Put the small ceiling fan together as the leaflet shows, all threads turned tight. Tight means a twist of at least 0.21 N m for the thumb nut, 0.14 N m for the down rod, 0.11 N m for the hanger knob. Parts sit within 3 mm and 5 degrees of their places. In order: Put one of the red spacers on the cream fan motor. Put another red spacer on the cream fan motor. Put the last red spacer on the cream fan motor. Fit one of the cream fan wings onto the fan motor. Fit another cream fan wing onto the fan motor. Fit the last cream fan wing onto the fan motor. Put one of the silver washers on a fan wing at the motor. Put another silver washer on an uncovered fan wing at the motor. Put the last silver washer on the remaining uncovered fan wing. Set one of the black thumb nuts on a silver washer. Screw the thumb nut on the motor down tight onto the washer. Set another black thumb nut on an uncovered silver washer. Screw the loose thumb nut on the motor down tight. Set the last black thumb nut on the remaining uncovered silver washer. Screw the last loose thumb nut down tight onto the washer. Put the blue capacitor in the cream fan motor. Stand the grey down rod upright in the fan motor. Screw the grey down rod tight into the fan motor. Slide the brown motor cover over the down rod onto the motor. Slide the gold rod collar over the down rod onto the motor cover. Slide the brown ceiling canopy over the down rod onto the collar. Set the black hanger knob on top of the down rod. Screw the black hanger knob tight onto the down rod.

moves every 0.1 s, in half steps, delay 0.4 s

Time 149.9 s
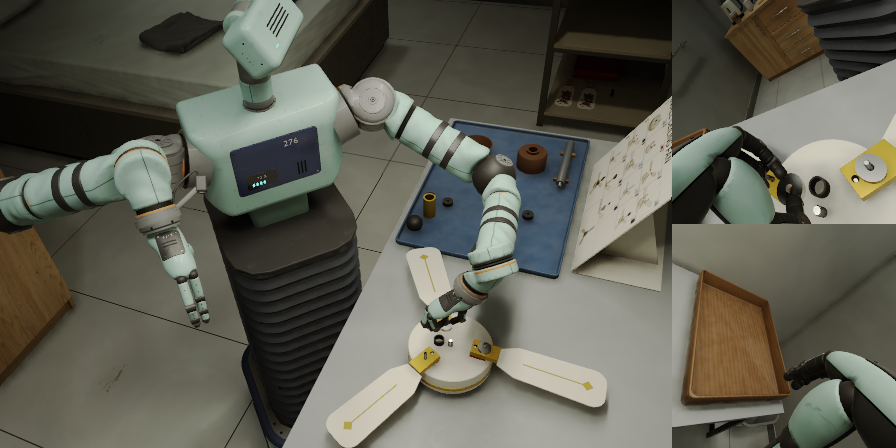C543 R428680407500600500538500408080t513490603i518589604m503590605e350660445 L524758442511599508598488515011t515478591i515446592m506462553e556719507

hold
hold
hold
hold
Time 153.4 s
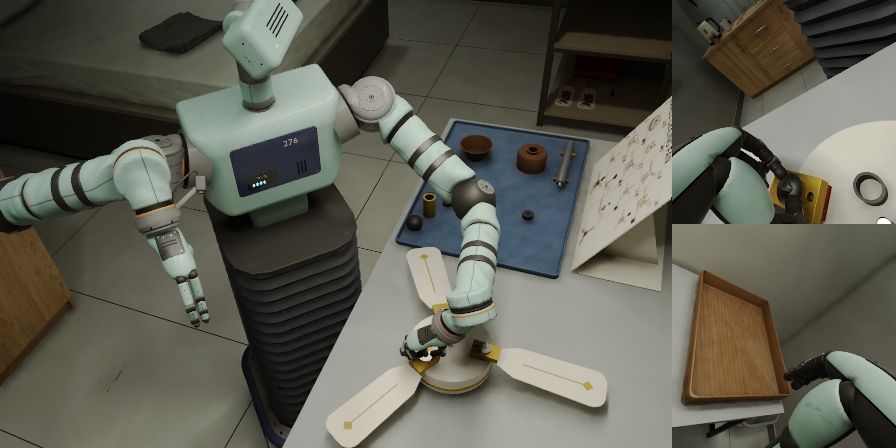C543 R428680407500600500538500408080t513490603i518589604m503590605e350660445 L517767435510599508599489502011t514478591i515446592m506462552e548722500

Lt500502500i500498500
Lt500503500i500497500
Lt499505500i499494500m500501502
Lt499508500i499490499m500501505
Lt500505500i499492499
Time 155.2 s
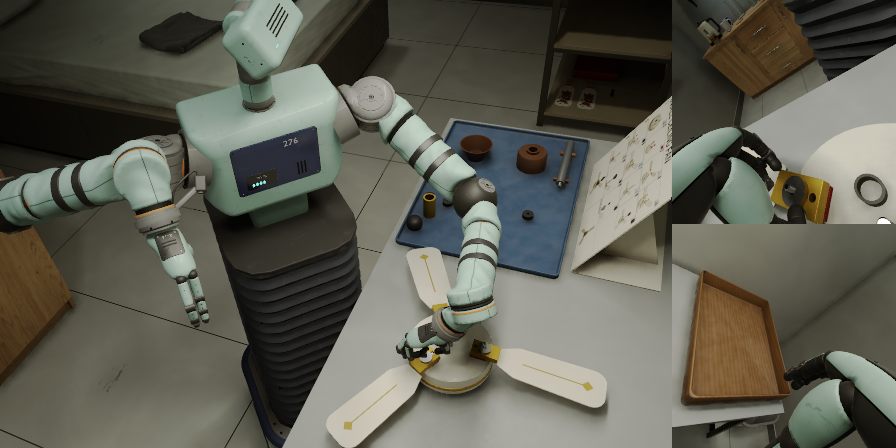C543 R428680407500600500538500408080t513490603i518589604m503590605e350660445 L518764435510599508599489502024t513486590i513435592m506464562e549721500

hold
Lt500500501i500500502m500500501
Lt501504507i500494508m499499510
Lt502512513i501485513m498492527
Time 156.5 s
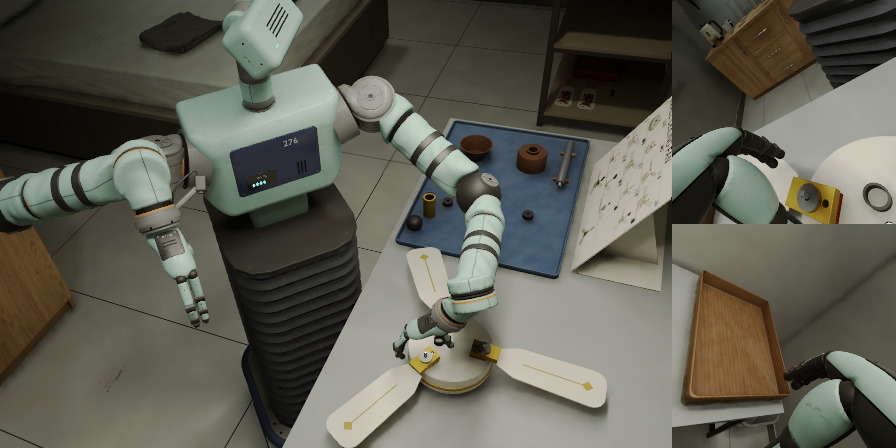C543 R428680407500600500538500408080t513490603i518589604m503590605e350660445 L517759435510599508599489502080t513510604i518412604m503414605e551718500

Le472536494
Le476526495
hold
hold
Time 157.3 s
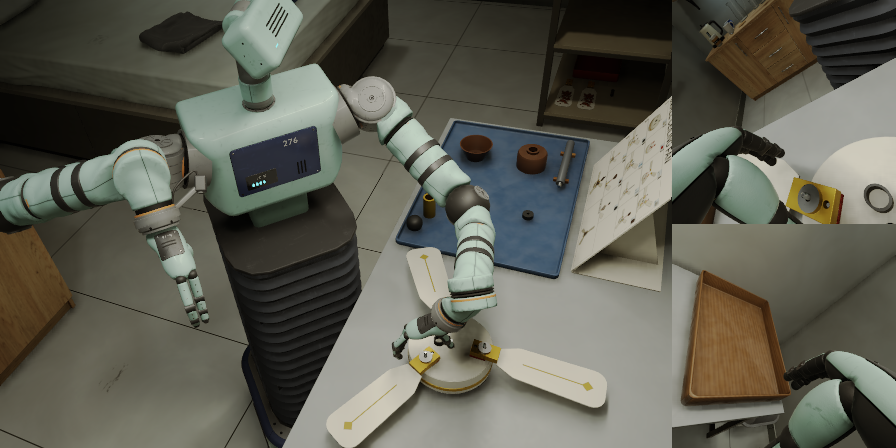C543 R428680407500600500538500408080t513490603i518589604m503590605e350659445 L517759435510599508599490502080t512511603i518412605m503411605e545726500

L545482570499474502500t500487500m500512500
L557490585499472504500t500489500i500507499m500512500e550516597
L566496596499470504500t500501500i500499500m500501500e545516613
L569498601499470502500t501497500i500503500m500501500e541508622
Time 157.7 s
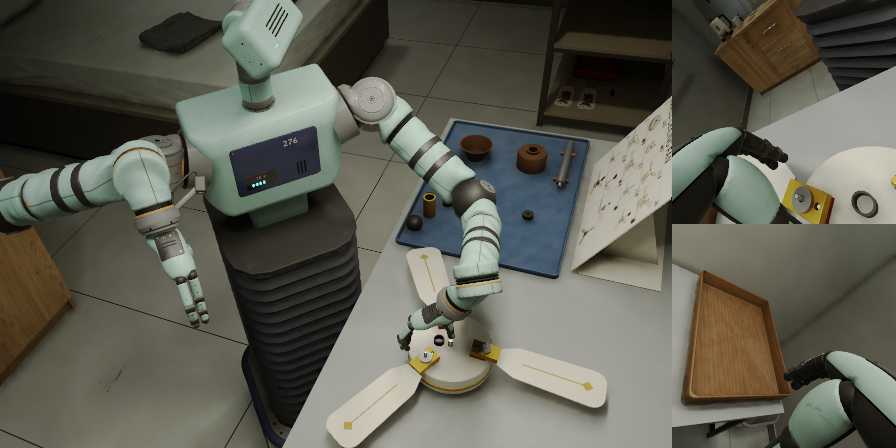C543 R428680407500600500538500408080t513490603i518589604m503590605e350660445 L521755441509599508599490514064t512499605i518423606m503421605e552726508

L569502603499470502500t500499500m500502500e532500626
L569504603499470502500t500496500m500505500e520498627
L569506603500470500500t500497500i500503500m500505500e507494626
L567508603500472500500i500504500e496490622
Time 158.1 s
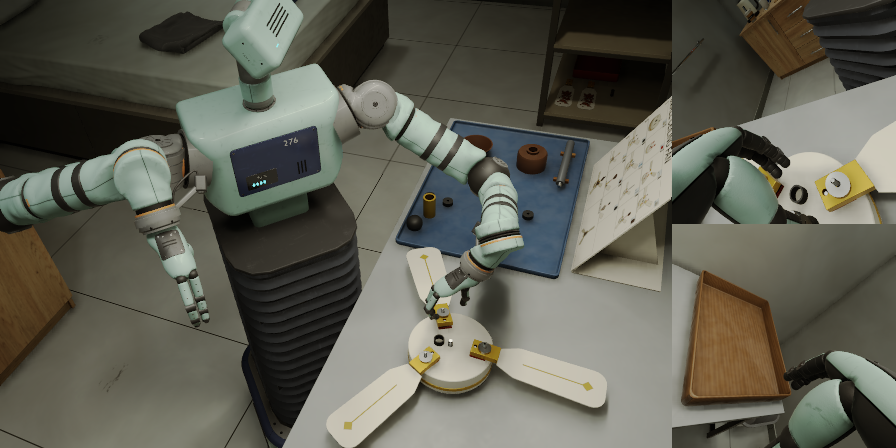C543 R428680407500600500538500408080t513490603i518589604m503590605e350660445 L535753461505600508593493536053t513493605i518426606m503428605e563728532

L569508603498472500500e484490617
L569510603498472500500t500501500i500499500e475494611
L567512603500472500500t500495500i500502500m500502500e466496600
L565514604500472500500t500499500m499500500e460500592
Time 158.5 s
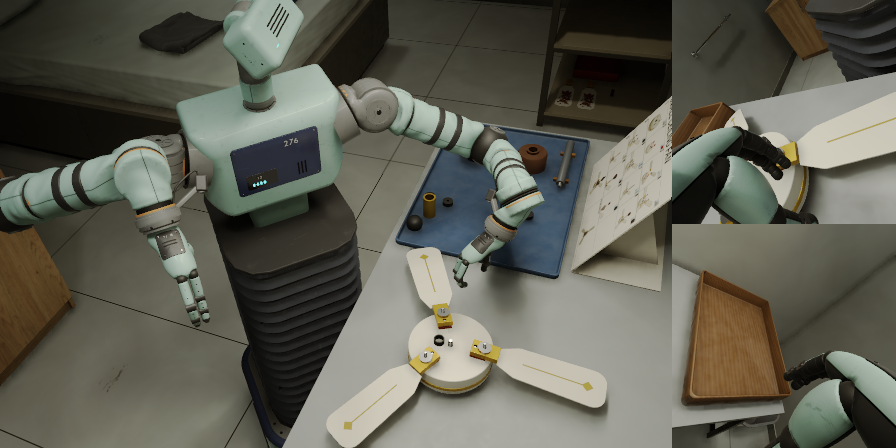C543 R428680407500600500538500408080t513490603i518589604m503590605e350660444 L550755483502600506583495556045t513489605i517430606m503433605e565727561

L565514604500470500500t500497500m500501500e456502582
L567516603500470498500t500502500m500499500
L565516604498470499500
L564520606498470499500
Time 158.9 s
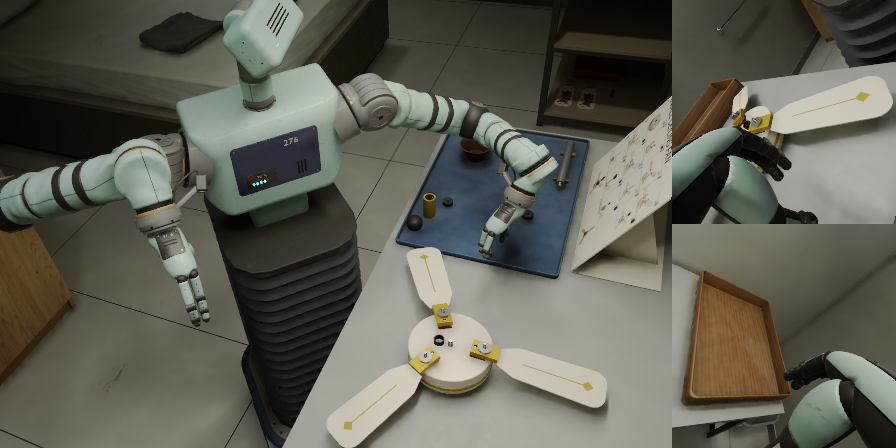C543 R428680407500600500538500408080t513490603i518589604m503590605e350660444 L565758505500600504569497572040t513486605i517432606m503434605e557727584

L562524605500470498500e456510539
L556526600500470498500e459514528
L550528591498470499500
L540530575500474498500
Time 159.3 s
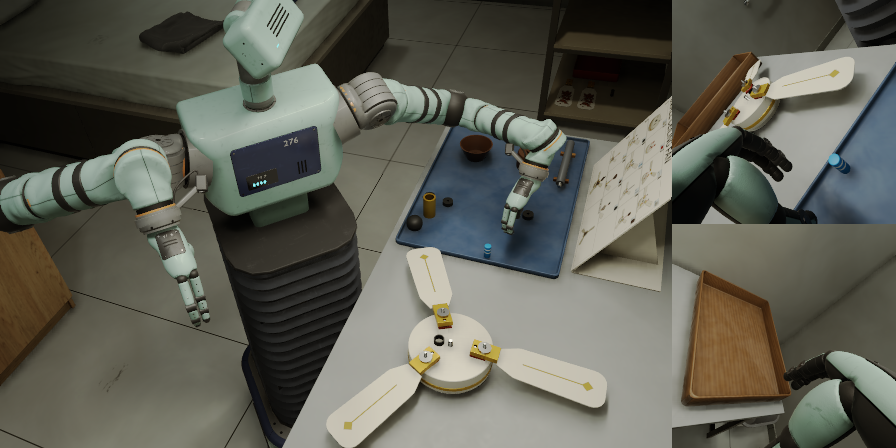C543 R428680407500600500538500408080t513490603i518589604m503590605e350660444 L580762527499600502551499586042t513488605i517433606m503433605e547728598

L530532559500480498500
L517530539500484500500
L507524521500488500500
L502514510
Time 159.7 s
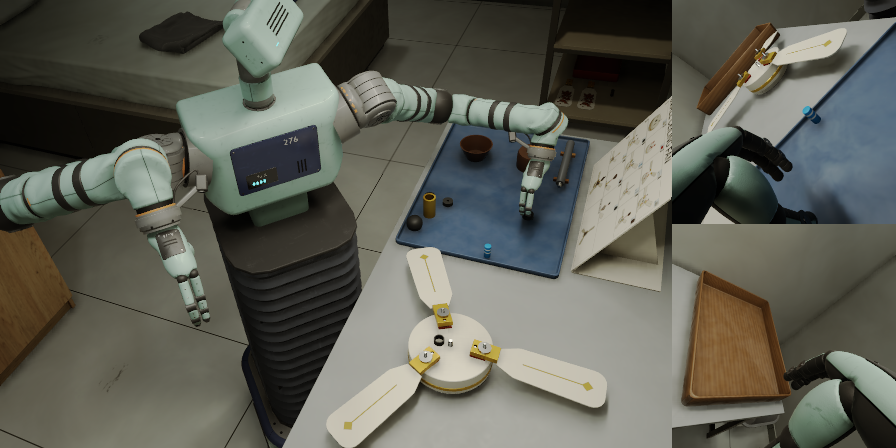C543 R428680407500600500538500408080t513490603i518589604m503590605e350660444 L591768546500600500532500595042t513488605i517433606m503433605e539730603

hold
hold
hold
hold
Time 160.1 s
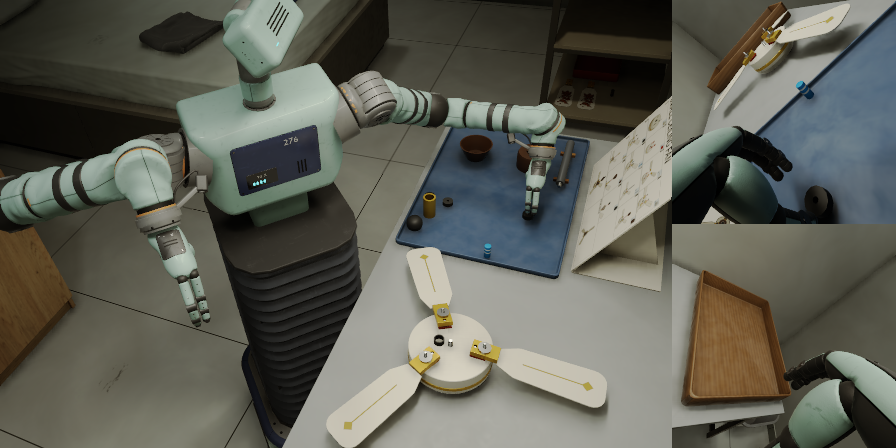C543 R428680407500600500538500408080t513490603i518589604m503590605e350660444 L594774552500600500523500597042t513488605i517433606m503433605e537733603

hold
L496494501
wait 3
L499512502
L497526503
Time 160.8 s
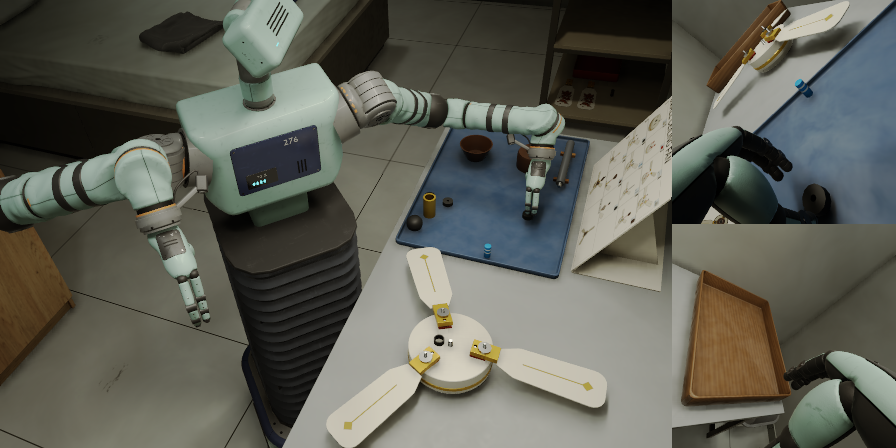C543 R428680407500600500538500408080t513490603i518589604m503590605e350660444 L594774552500600500523500597042t513488605i517433606m503433605e536733603

L497528503
L499526502t500497500i500503500m500503500
L499520502t500495500i500505500m500505500
L499514502t500495500i500506500m500505500
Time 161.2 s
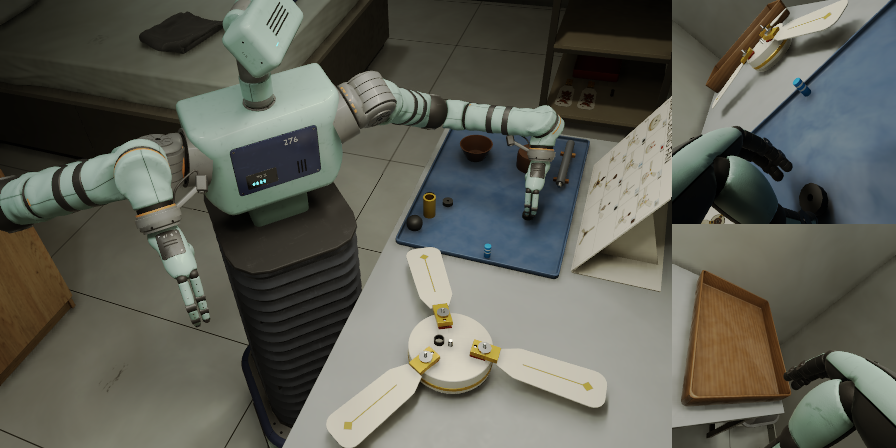C543 R428680407500600500538500408080t513490603i518589604m503590605e350660444 L594777552500600500523500597042t513488605i517433606m503433605e536735602

Lt500495500i500506500m500505500
Lt500496500i500507500m500505500
Lt500496500i500507500m500505500
Lt500495500i500507500m500505500
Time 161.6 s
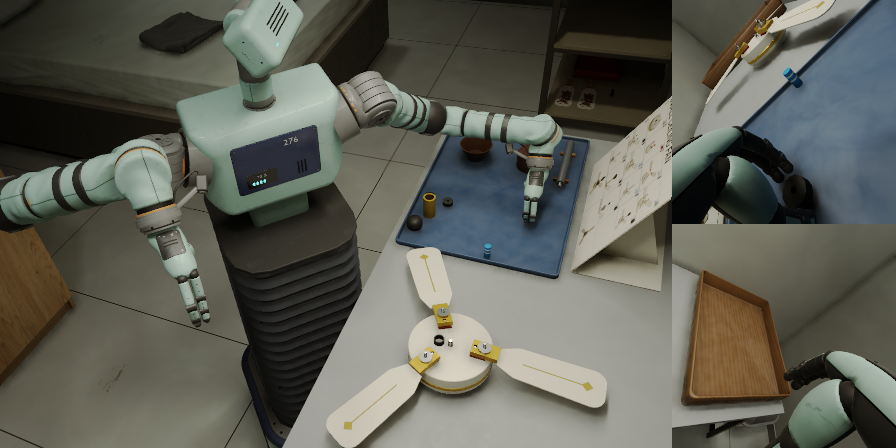C543 R428680407500600500538500408080t513490603i518589604m503590605e350660444 L594782552500600500523500597034t513485605i517437606m503437605e535737601

Lt500495500i500507500m500505500
Lt500500499i500502499m500505500
Lm500505500
Lm500505500
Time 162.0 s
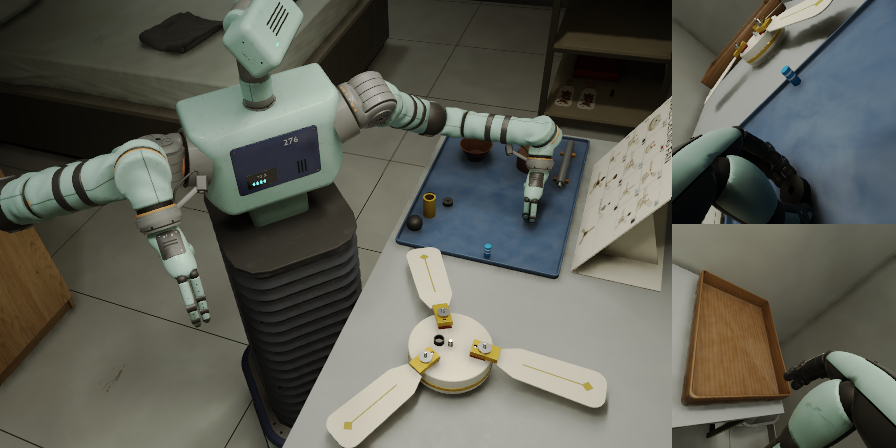C543 R428680407500600500538500408080t513490603i518589604m503590605e350660444 L594782552500600500523500597024t513481605i517444606m503443605e535737601

L498492500t500492499i500506499m500500499
L498486500t501484497i500511497m500501498e500502500
L498480500t501481496i500512497m500503498
L496476501t501484496
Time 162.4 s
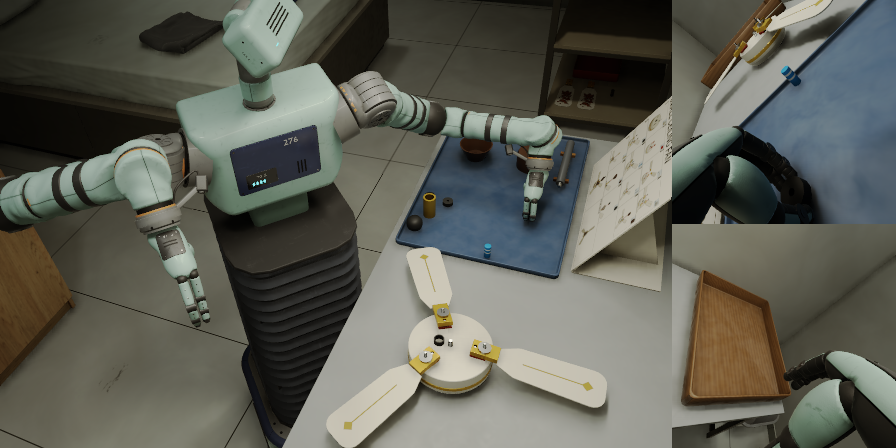C543 R428680407500600500538500408080t513490603i518589604m503590605e350660444 L594782552500600500523500597023t513483604i517446605m503448606e535737601

L496472501
L498470500i499512496
L499474502t502485496
L499478502
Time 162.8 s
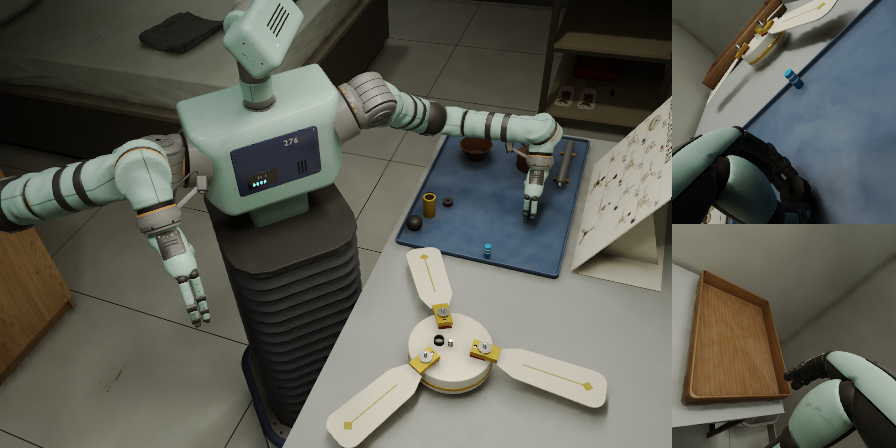C543 R428680407500600500538500408080t513490603i518589604m503590605e350660444 L593779552500600500523500597020t512479604i518447606m503447605e535737601

hold
hold
L498496500
hold
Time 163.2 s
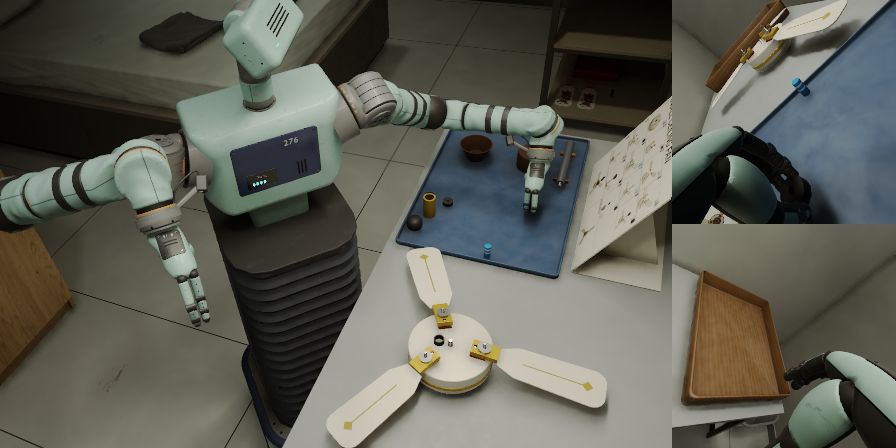C543 R428680407500600500538500408080t513490603i518589604m503590605e350660444 L593774552500600500523500597020t512479604i519447606m503447605e536734603

L498494499
L494480491500492500500
L486466477500486500500
L477466456500480498500
L468472434498476499500e486516495
L460478415498476499500t503484496i498513496m501505498e491524486
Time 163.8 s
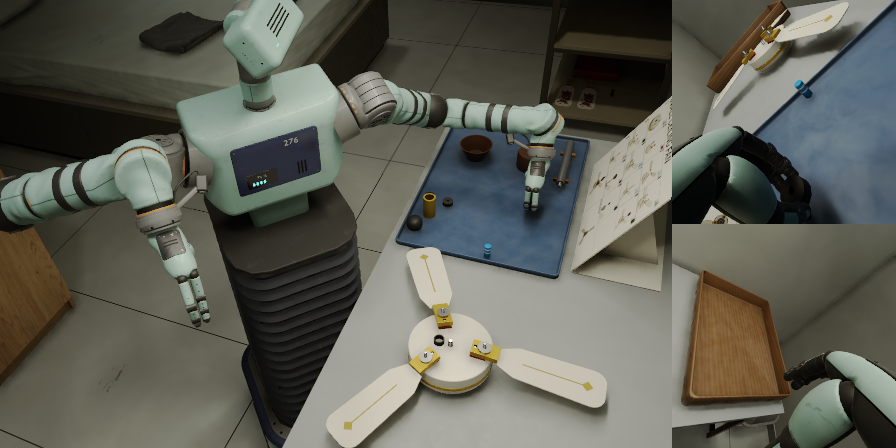C543 R428680407500600500538500408080t513490603i518589604m503590605e350660444 L593773551500600500523500597020t512479604i519447606m503447605e536733604

L454480402498474499500t503482495i498514495e497524480
L453484396498474500500t504480494i499516494m501506497e508524471
L453486394496476501500t503479493e516524463
L452486392496478499500e522526454
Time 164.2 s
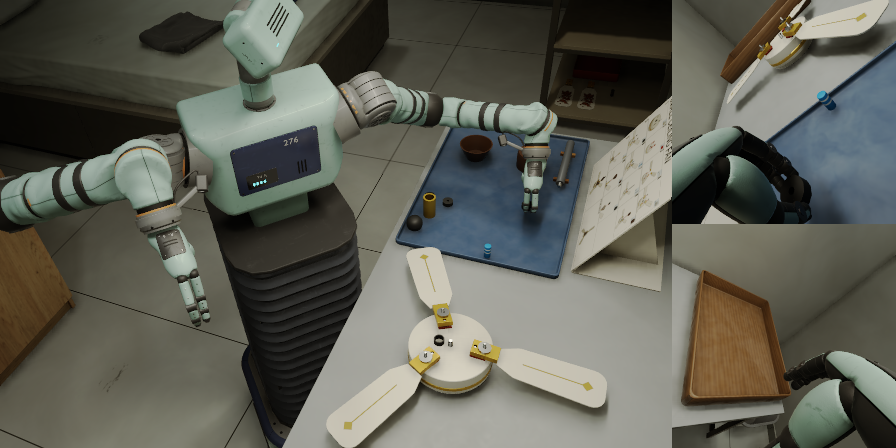C543 R428680407500600500538500408080t513490603i518589604m503590605e350660444 L588767540501600500507500600020t512479604i518447606m503447605e534735603

L452486392498478499500m500505498e529526442
L454486392498478500500e533524431
L454486392498478500500e535522420
L454484392498478500500e536522407
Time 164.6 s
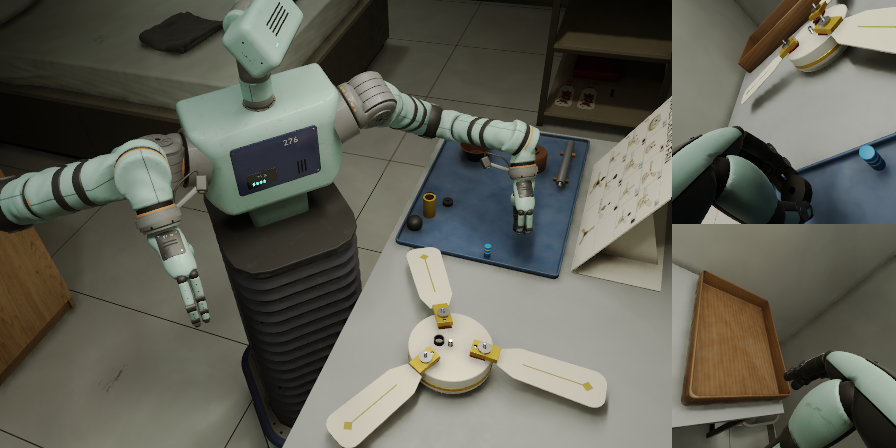C543 R428680407500600500538500408080t513490603i518589604m503590605e350660444 L578764516501600499488501599019t514479604i519447606m504448604e537740596

L454484392498476500500e531522394
L456482393500476500500e524520383
L456480393500474500500e514518376
L456480393498472500500e500516369
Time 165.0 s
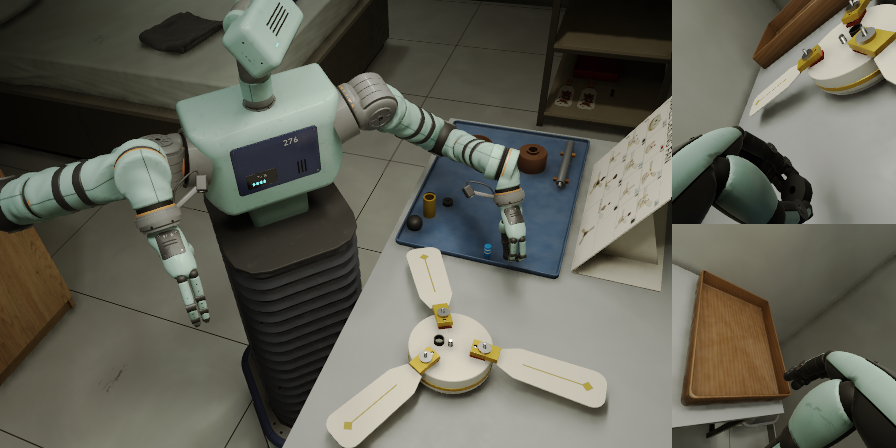C543 R428680407500600500538500408080t513490603i518589604m503590605e350660444 L568762492501600499471501596019t514479604i519447606m504448604e545745578

L456480393498470500500e487512365
L460480400499470502500e474504373
L464484410499470502500
L470490425500472500500
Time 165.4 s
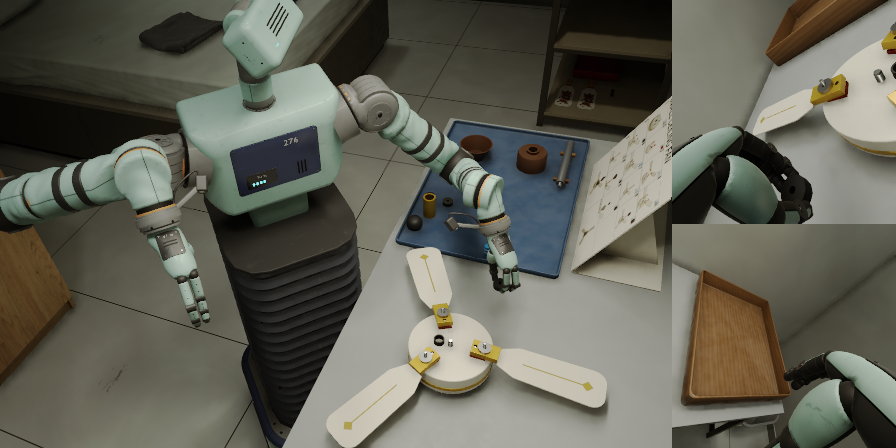C543 R428680407500600500538500408080t513490603i518589604m503590605e350660444 L558759468502600500453501588019t514479604i519447606m504448604e548749551

L476498442500474500500
L485508462500480500500
L493516481498486500500
L497510495
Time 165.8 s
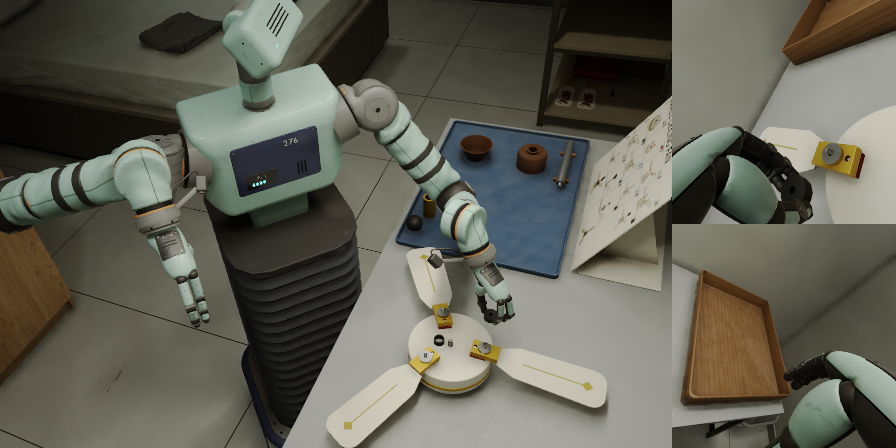C543 R428680407500600500538500408080t513490603i518589604m503590605e350660444 L550755446501600500434501575019t514479604i519447606m504448604e541749526

L499502502
L501498504500500500500
hold
hold
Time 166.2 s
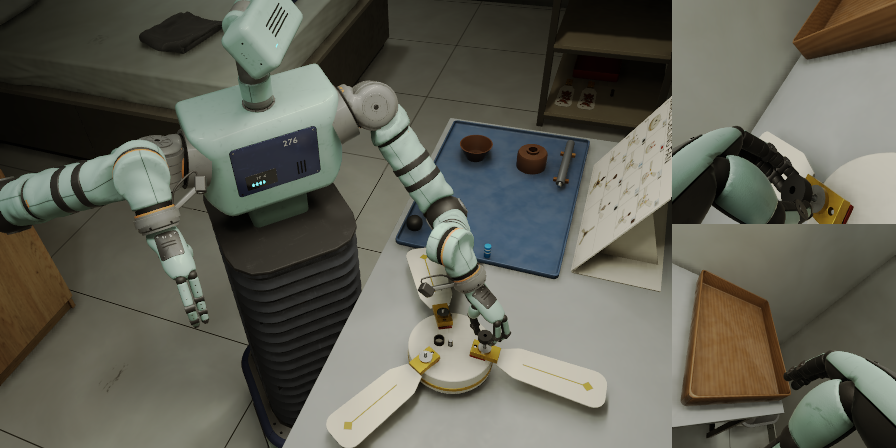C543 R428680407500600500538500408080t513490603i518589604m503590605e350660445 L547758438500600500424500565019t514479604i519447606m504448604e537749519

hold
hold
L500498502
L503498503t501479494i498517494
hold
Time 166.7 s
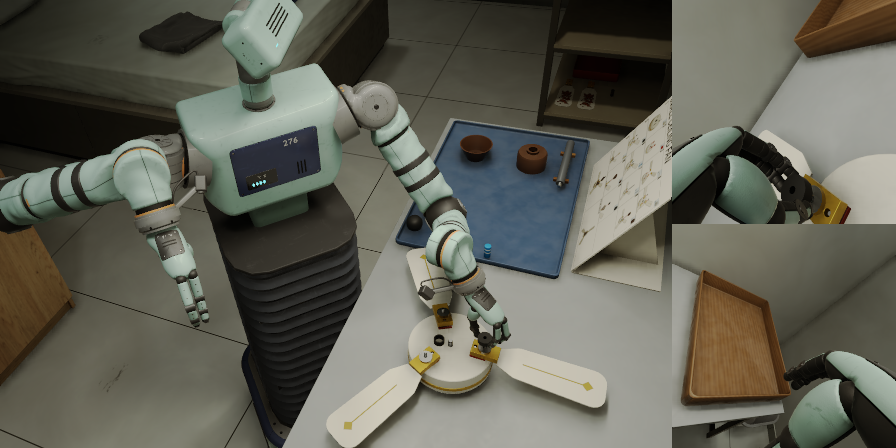C543 R428680407500600500538500408080t513490603i518589604m503590605e350660445 L547758439501600500424500565019t514479604i519447606m504448604e537749520

hold
hold
L496498501
L494498501
L495498503
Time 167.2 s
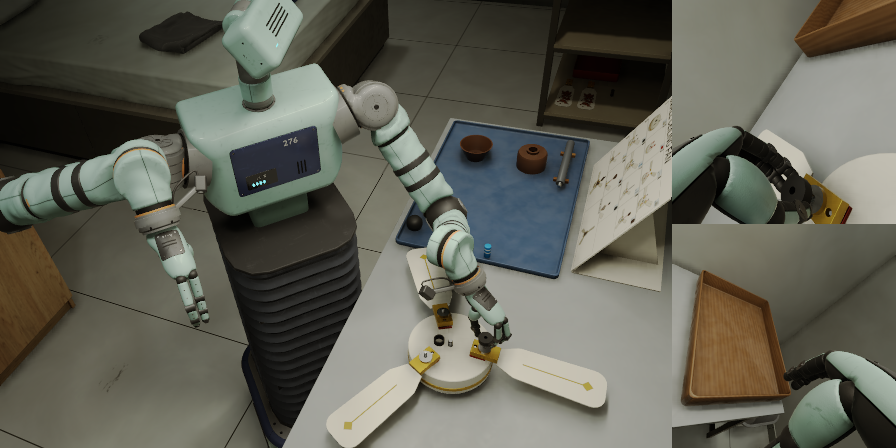C543 R428680407500600500538500408080t513490603i518589604m503590605e350660444 L548758439501600500424500565019t513480604i518447606m504448604e537749520

L497498503
L499498502
L500500502
hold
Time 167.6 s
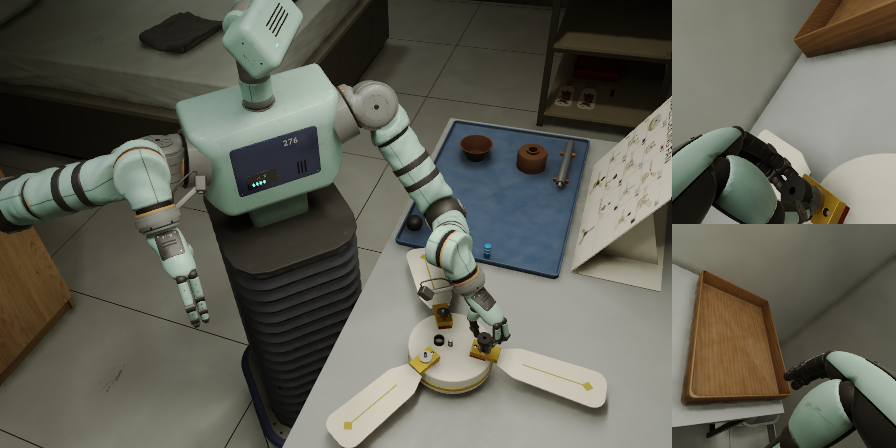C543 R428680407500600500538500408080t513490603i518589604m503590605e350660444 L547758439501600500424500565019t513480604i518447606m504448604e537750520

L502500501
L502500501
L502502501
hold
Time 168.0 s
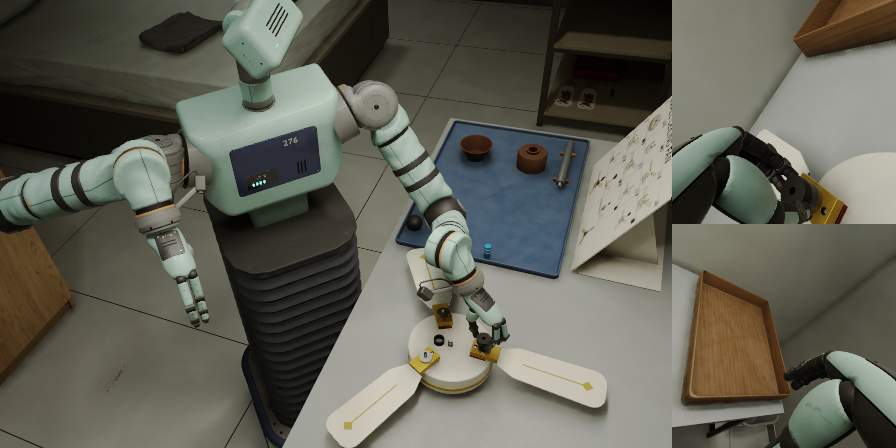C543 R428680407500600500538500408080t513490603i518589604m503590605e350660444 L547759439501600500424500565019t513480604i518447606m504448604e537750520

L500500502
L499502502
L499502502
L500502502
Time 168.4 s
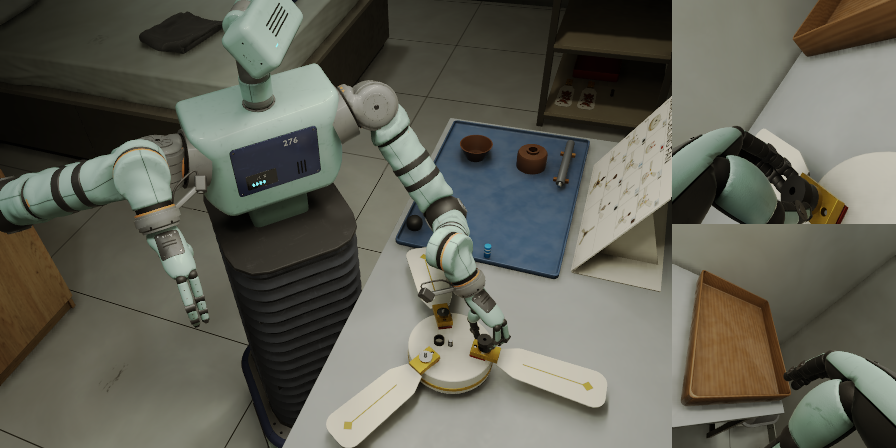C543 R428680407500600500538500408080t513490603i518589604m503590605e350660444 L547760439501600500424500565019t513480604i518447606m504448604e537750520

L500502502
L499500504
hold
hold
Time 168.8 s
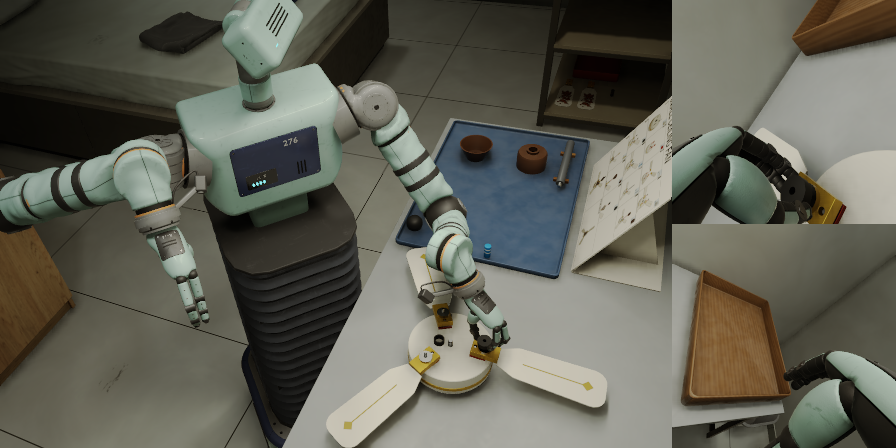C543 R428680407500600500538500408080t513490603i518589604m503590605e350660444 L547761439501600500424500565019t512479604i518447606m504448604e537750521

hold
L499500502t504479493m500505498
L499504502
hold
hold
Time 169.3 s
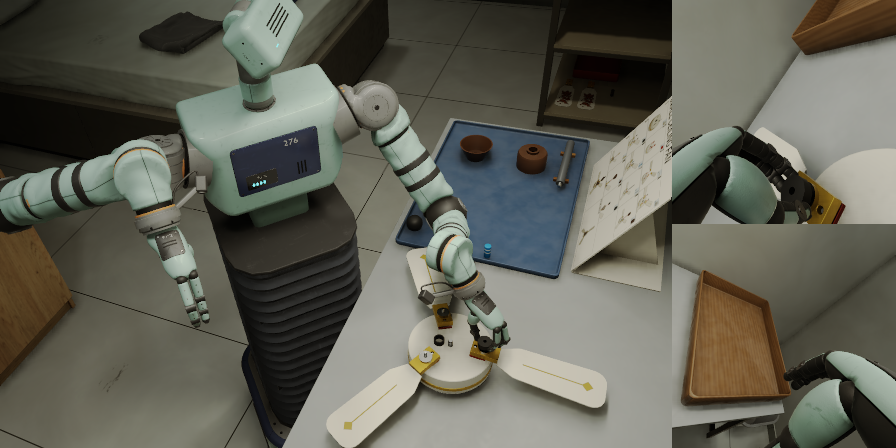C543 R428680407500600500538500408080t513490603i518589604m503590605e350660445 L547761439501600500424501565019t512479604i518447606m504448605e537750521

hold
L499502502500540502500t502489497i499509497m500502499
L499502502500582502500t500499500i500499500m500500501
L500502502500596502500t500501500m500499500
L500502502500596500500
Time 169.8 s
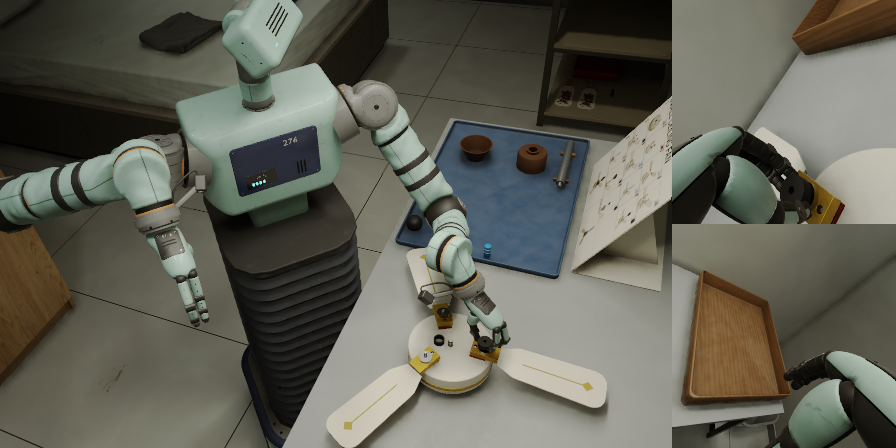C543 R428680407500600500538500408080t513490603i518589604m503590605e350660444 L547761439501600500424501565019t513479604i518447606m503448605e537750521

L499500502500596500500
L499498502500598502500e529470501
L499496502500598502500t500498500i500505499
L499496502499598502500t500494499i499508498m500501500
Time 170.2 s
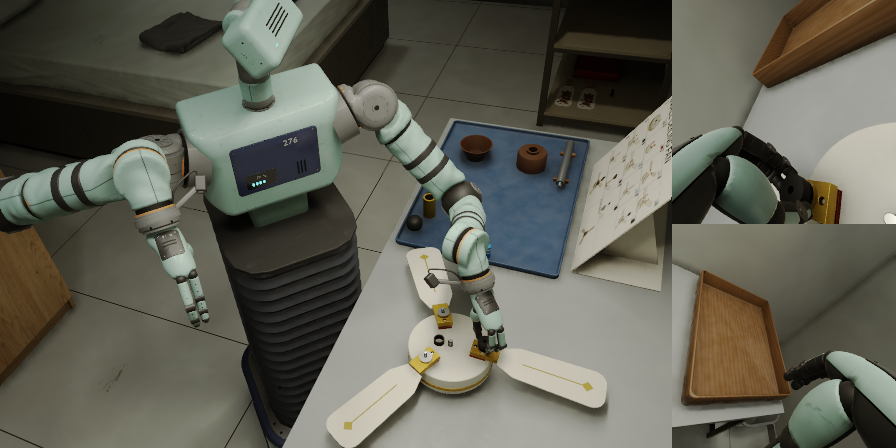C543 R428680407500600500538500408080t513490603i518589604m503590605e350660444 L547762439500600500472500596022t513480604i518444606m503447605e551743530

L501496504499598502500t500489498i499511497m500503499e503470450
L501496504500596500500t501486497i499513496m500504499
L499496502500596500500t500489497
L500496502500596500500t500491498i500511497
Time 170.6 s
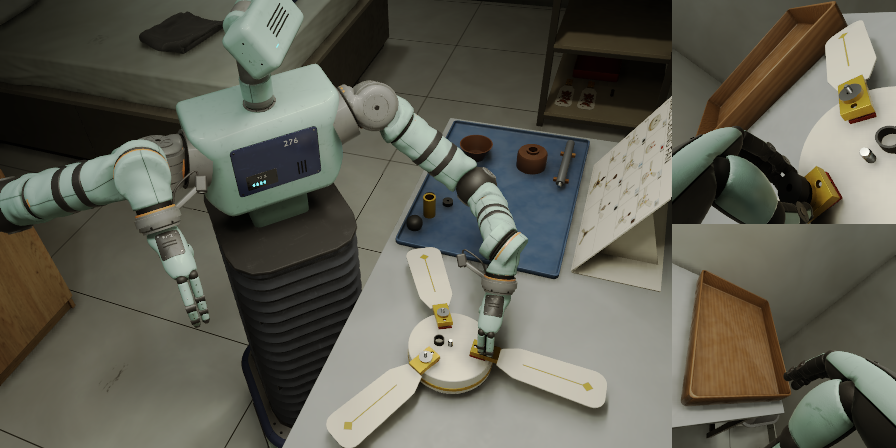C543 R428680407500600500538500408080t513490603i518589604m503590605e350660444 L547762439501600501543499590022t513480604i518444606m503447605e556736527

L501496504500596500500t500493498i500509497m501502499
L501496504500596500500t500496499i500507498m500501499
L500498502500596498500t500499500i499502500m500501500
L500496502500588498500t501500500i499500500m499500500
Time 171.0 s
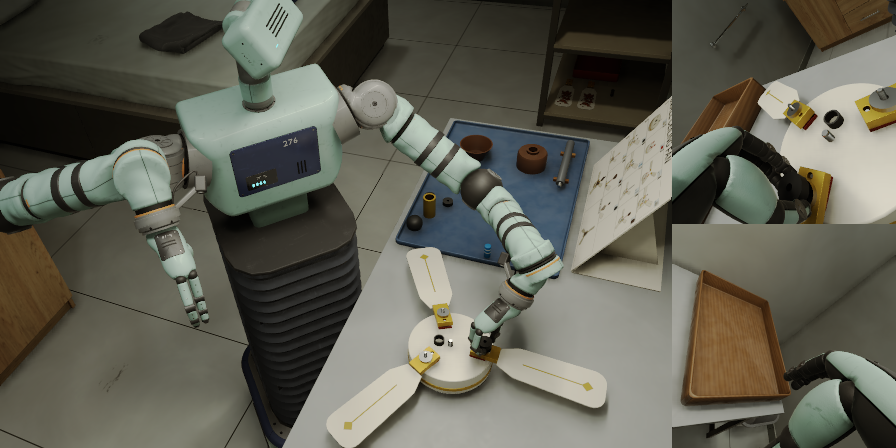C543 R428680407500600500538500408080t513490603i518589604m503590605e350660445 L547762439500600500593500538019t513478604i518444606m503447605e555727513

L503496503501554498500t500501500i500499500m500499500
L503496503501520498500t500502500i500499500m500498500
Lt500503500i500499500m500498500
Lt500506500i500495499m500493500
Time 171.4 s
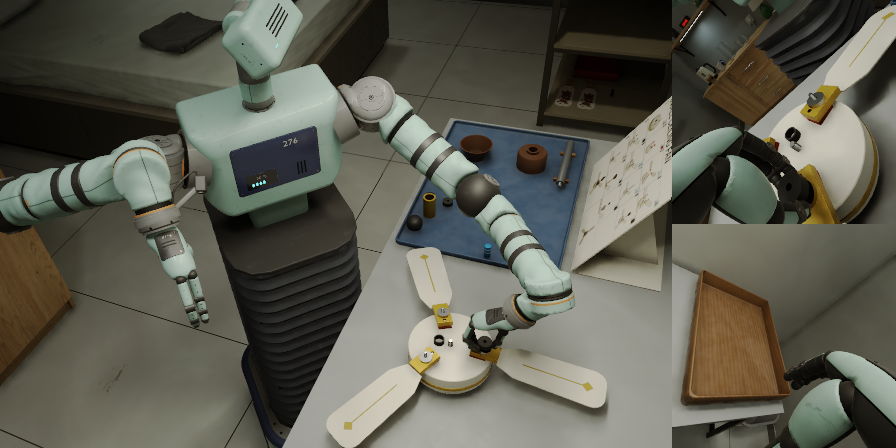C543 R428680407500600500538500408080t513490603i518589604m503590605e350660445 L547762438499600500594501467021t513479604i518443606m503446605e547716495

Li500494498m501491499
L499498504t500503500m501491499
Li500499499m501497500
L497496503500480500500i500501500
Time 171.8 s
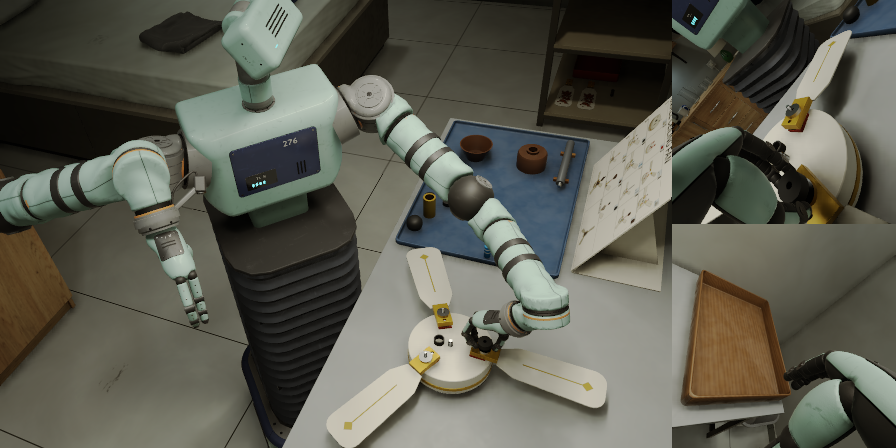C543 R428680407500600500538500408080t513490603i518589604m503590605e350660445 L547762438500600500587501451026t513481604i518440607m503444605e546714493

L497496505500438500500
L499496506500408498500
L503496505498400500500m500501500
L503494503498398500500
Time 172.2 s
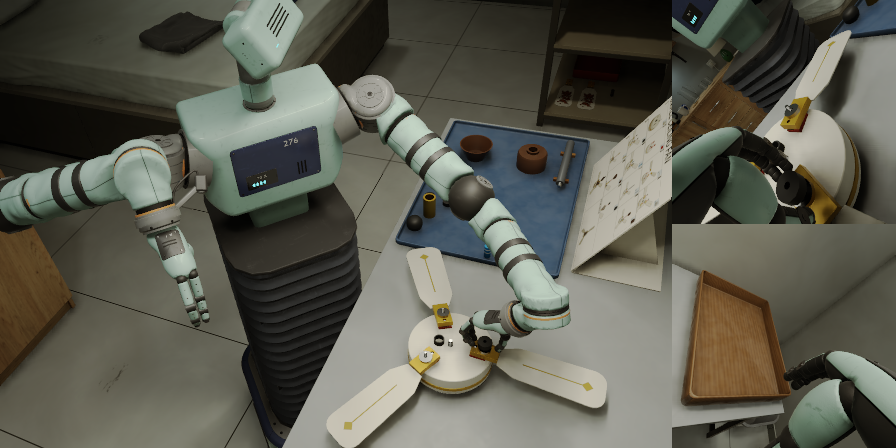C543 R428680407500600500538500408080t513490603i518589604m503590605e350660445 L547762438500600500588500453036t513484604i518435605m504435605e547715494

L500494502498396500500
L499496502498396500500e515544581
L499496502498398500500
L499494502498398500500e504530559
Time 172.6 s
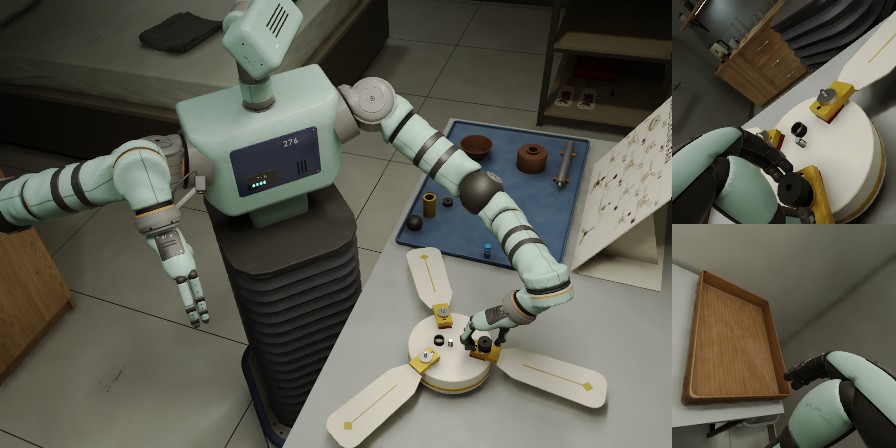C543 R428680407500600500538500408080t513490603i518589604m503590605e350660445 L547762439501600501598499518035t513485604i518436605m504437605e556726513

L499496502498398500500
L499496502498400500500e492522527
L500496502498400500500
L500498500498398500500e472528486
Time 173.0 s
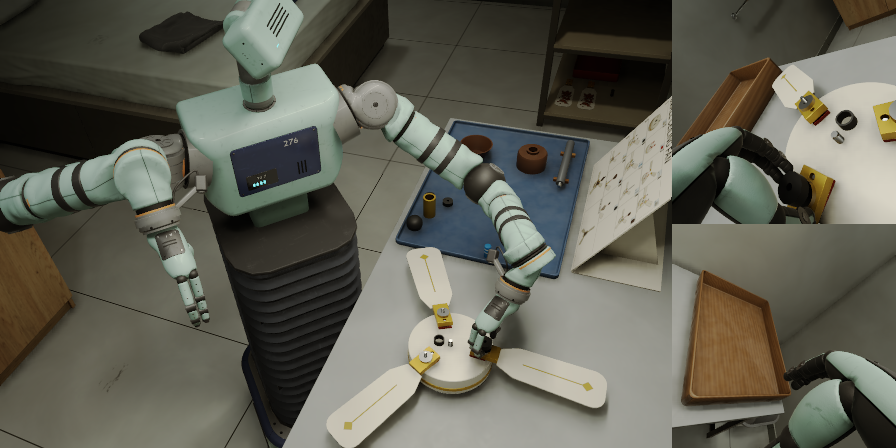C543 R428680407500600500538500408080t513490603i518589604m503590605e350660444 L547762439501600501557499582035t513485604i518436605m504437605e559733529

L498498500500398500500
L498498500500398500500t500495500i500504500m500504500
L498498500501396498500
L498496500501396498500i500504500m500504500e402544422
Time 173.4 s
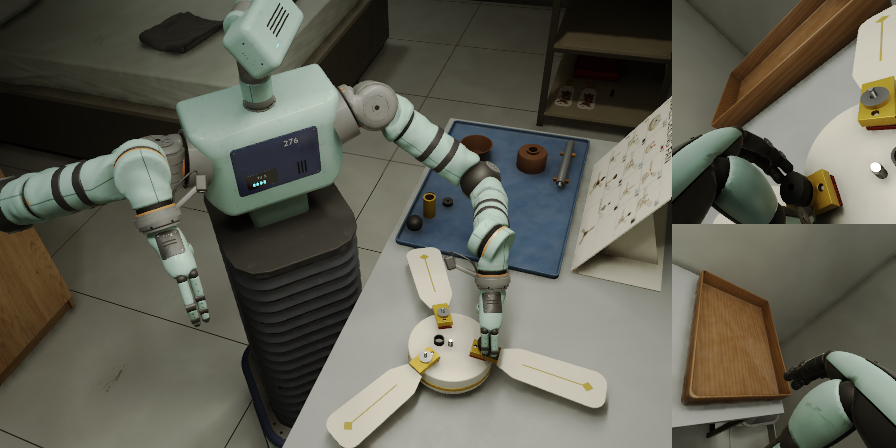C543 R428680407500600500538500408080t513490603i518589604m503590605e350660444 L547761439500600500483500599035t513485604i518436605m504437605e555739531

L500496502501398498500t500496500i500504500m500504500
L499498502501418498500t500501500i500504500m500504500
Li500504500m500504500
L498498500504512499500t501495499i500501500m499500500
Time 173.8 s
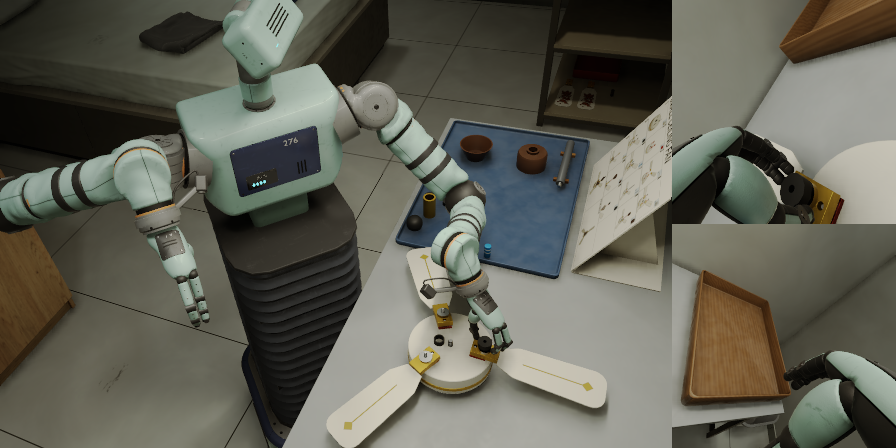C543 R428680407500600500538500408080t513490603i518589604m503590605e350660444 L548761439499600499419500558029t513481604i518440605m504440605e540747519

L501500504502560500500t501486497i500506498m500503499
L501500504500592500500t502477494i500512496m500505498
L501500506502602500500t502477492i499514495m501507497
L501500504502604501500t501477492i499514495
